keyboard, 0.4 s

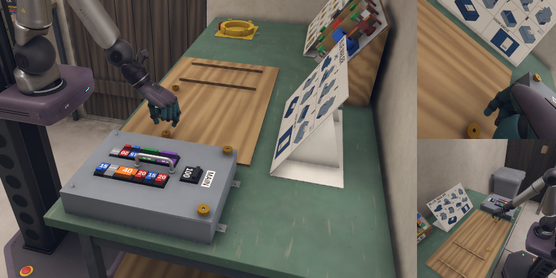R -124 611 985, 0 100 0, 96 0 -26, 24, tips 15 20 124, 15 74 125, 6 44 74, -10 40 66, -21 39 59. Base. Camera 672, 0 56 83, 100 -1 0

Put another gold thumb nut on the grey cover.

> f28
